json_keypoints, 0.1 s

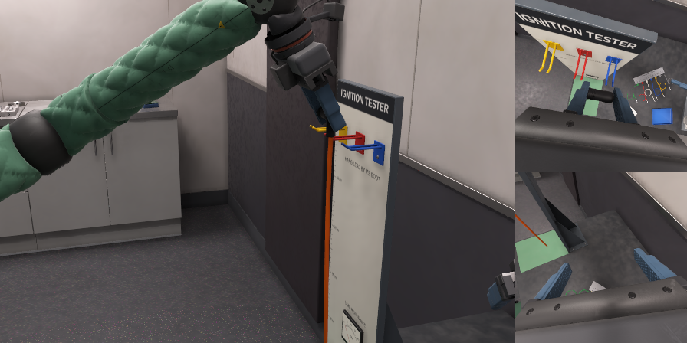R 500 -684 374, 75 10 -65, 32 -92 23, 110. L 650 -381 523, 30 -38 -88, -79 -62 0, 41. Camera -131 -570 689, 89 35 -30, 37 -93 0
{"right": {"points": [409.6, -696.1, 452.5, 478.9, -624.6, 359.2, 520.7, -743.9, 389.3]}, "left": {"points": [614.4, -335.6, 628.0, 626.4, -399.9, 522.9, 674.2, -362.5, 523.1]}}

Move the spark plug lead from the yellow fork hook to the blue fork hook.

{"right": {"points": [409.6, -696.1, 452.3, 479.0, -624.6, 359.0, 520.8, -743.9, 389.3]}, "left": {"points": [613.8, -340.9, 628.2, 626.4, -404.7, 523.1, 672.8, -368.5, 523.2]}}
